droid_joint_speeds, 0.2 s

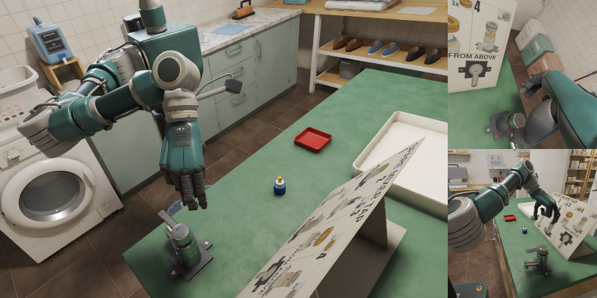R joints 89 42 -72 100 -127 105 -100, 603 -174 227, 0 0 -100, 84 -54 0, 63, tips 15 7 124, 24 85 126, 6 85 125, -10 40 66, -22 39 60. Torso joints 688. Camera 955 -288 602, -70 36 -62, 54 84 -12

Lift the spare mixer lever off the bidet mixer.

[0.02, 0.29, -0.30, 0.05, 0.01, 0.05, 0.61, 0.48, 0.000, 0.059, -0.005, 0.000, -0.020, -0.005, 0.000, -0.021, -0.005, 0.000, 0.000, -0.010, 0.004, 0.000, -0.010, -0.001]
